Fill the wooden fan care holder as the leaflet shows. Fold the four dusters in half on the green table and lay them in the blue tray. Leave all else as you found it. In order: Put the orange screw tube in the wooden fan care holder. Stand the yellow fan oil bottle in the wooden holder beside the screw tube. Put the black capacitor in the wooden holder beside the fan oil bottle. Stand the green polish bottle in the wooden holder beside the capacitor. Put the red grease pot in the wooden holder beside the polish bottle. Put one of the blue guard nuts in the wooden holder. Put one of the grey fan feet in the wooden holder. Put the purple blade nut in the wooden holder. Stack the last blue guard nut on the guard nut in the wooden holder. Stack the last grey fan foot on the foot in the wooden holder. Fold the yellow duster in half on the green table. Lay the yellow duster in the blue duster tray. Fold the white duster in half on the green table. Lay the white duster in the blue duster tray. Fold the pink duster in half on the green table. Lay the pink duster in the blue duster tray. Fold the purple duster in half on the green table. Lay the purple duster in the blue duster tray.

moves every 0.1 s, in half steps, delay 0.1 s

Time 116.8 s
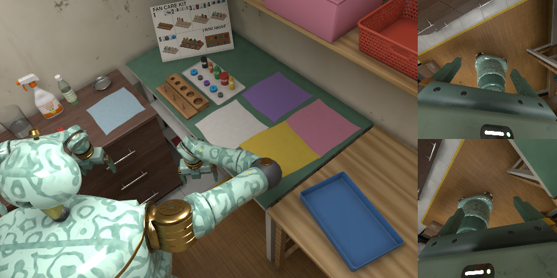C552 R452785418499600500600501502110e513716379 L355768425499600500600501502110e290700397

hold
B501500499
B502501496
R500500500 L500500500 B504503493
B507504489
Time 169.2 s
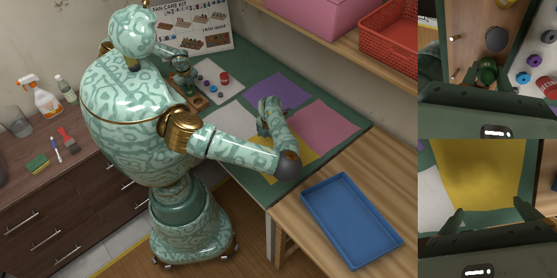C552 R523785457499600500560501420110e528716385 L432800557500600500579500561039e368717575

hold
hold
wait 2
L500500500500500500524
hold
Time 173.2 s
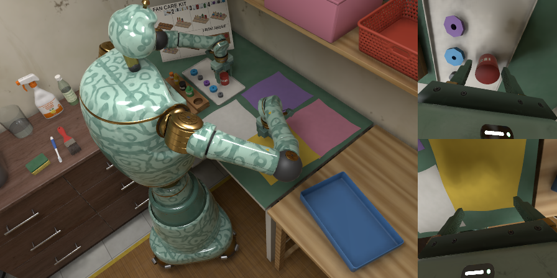C552 R523785457499600500560501420110e528716385 L476804581500600500580501560066e410724568

L500500500
L500498500500500500497
hold
L498500500500500500497
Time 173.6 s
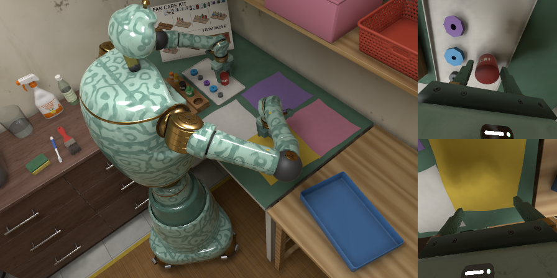C552 R523785457499600500560501420110e528716385 L476804581500600500580501560060e410724568

hold
L500500500500500500497
L500498500
L500498498500500500497
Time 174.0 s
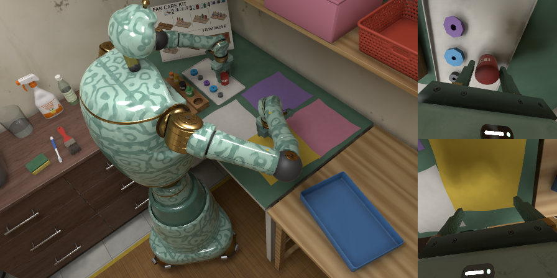C552 R523785457499600500560501420110e528716385 L476805581499600499580501560054e410724568

hold
L500498500500500500497
hold
L498500500500500500497
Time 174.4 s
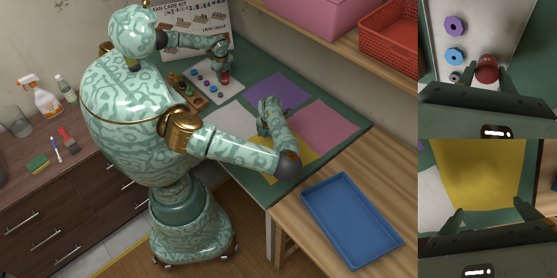C552 R523785457499600500560501420110e528716385 L476804581499600499580501560048e410724568

hold
L498500500500500500497
hold
L500500500500500500497
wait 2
L500482500502500500497
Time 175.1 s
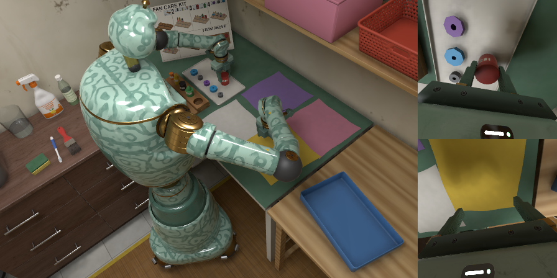C552 R523785457499600500560501420110e528716385 L476804581499600499580501560045e410724568

L500462500
L498444498500500498500e481478515
L495436493e477476517
L482446483
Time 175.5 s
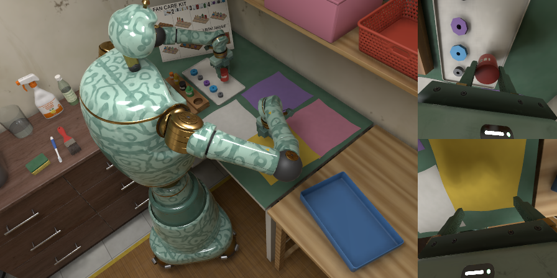C552 R523785457499600500560501420110e528716385 L476796580500600500580500560045e408721570

L472464470
L460484456
L451496446
L448500444
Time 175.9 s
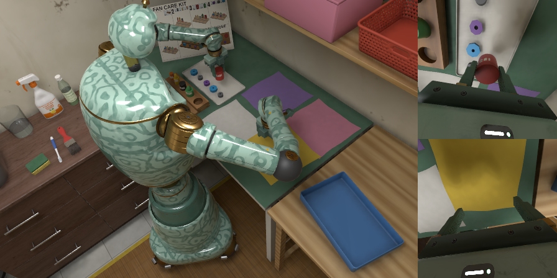C552 R523785457499600500560501420110e527716385 L469789573500600500580500560045e400717574

L450498444500500500500
L450500444
L448500442
L448500444
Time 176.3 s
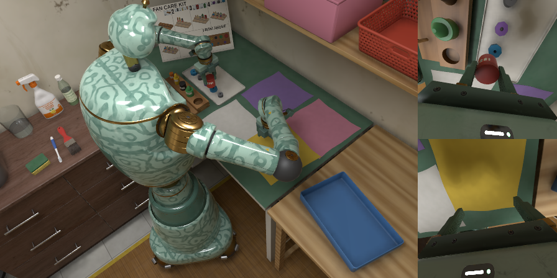C552 R523785457499600500560501420110e527716385 L458789561501600501580499560045e391718575

L448500444
L450500444
L453502446
L464510458
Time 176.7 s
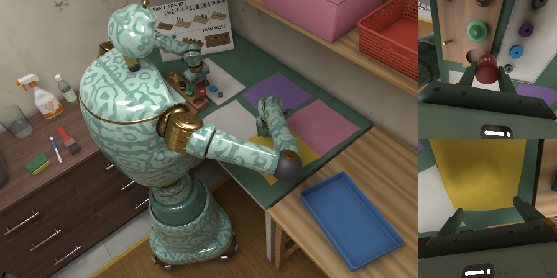C552 R523785457499600500560501420110e527716385 L447789549501600501580499560045e383718576

L472522470
L484528483
L495526495
L500516500
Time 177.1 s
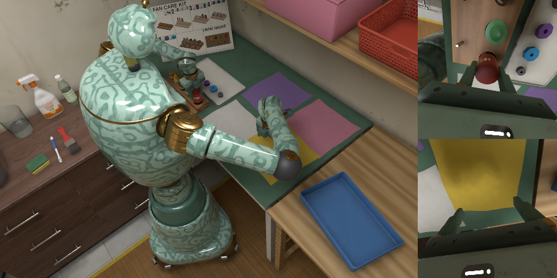C552 R523785457499600500560501420110e527716385 L442794544500600501580499560045e380720575

hold
hold
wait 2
L500500502
L498502502
